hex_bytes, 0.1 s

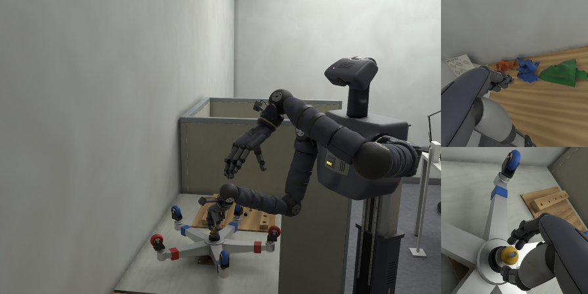R -24 790 1643, 0 100 0, -40 0 92, 35, tips 15 22 124, 24 72 126, 6 72 125, -10 40 62, -22 39 56. L 73 393 1205, 0 100 0, 90 0 43, 96, tips 15 12 123, 21 -106 124, 4 -106 125, -13 -107 122, -28 -104 102. Base. Camera 1672, 0 26 97, 100 0 0

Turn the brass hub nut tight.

7F58088017FD801596A368008008008008008008008008008008008008087FD80D800800800800800800000800800800800800800800800800800800800800800800800800800
